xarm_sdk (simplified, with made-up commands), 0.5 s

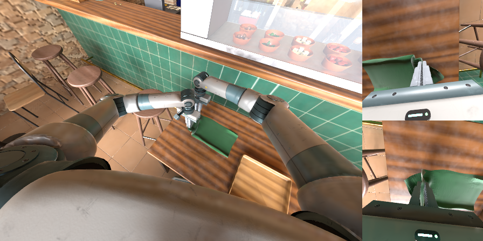R 642 19 854, -7 -4 -100, -37 -92 7, 13. L 522 55 854, 2 -8 -100, 38 92 -7, 3. Base. Camera 124 17 1544, 52 12 -85, 23 -97 0
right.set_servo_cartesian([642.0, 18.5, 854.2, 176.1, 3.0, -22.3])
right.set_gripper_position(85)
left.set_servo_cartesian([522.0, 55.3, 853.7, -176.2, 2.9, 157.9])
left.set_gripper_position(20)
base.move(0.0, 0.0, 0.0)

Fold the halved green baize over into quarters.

right.set_servo_cartesian([642.0, 19.8, 853.1, 176.1, 3.0, -22.3])
right.set_gripper_position(43)
left.set_servo_cartesian([522.0, 55.5, 853.2, -176.2, 2.8, 157.9])
left.set_gripper_position(34)
base.move(0.0, -0.1, 0.0)
